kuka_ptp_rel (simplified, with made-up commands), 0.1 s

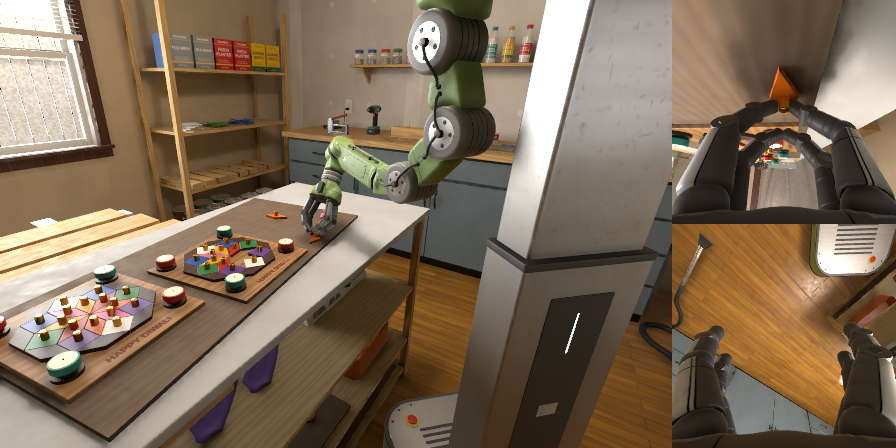R joints 44 -38 82 74 105 165 -29, 315 -425 147, 0 0 -100, 0 100 0, 126, tips 18 -74 147, 18 74 147, -18 74 147, -18 -74 147. L joints 20 -20 50 70 82 152 134, 315 423 44, -43 39 -81, -67 -74 0, 8, tips 18 11 147, 18 -13 147, -18 -7 146, -18 5 146. Torso joints 767. Base. Camera -613 558 442, 91 -19 -37, -20 -98 2

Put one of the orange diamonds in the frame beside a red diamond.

L: PTP_REL {A1 0.00, A2 -0.53, A3 1.19, A4 -0.25, A5 -0.83, A6 0.85, A7 -0.97}
L: GRIP(0.0)
L: SET_thumb({thumb_x 0.0, thumb_y -1.0, thumb_z -0.2})
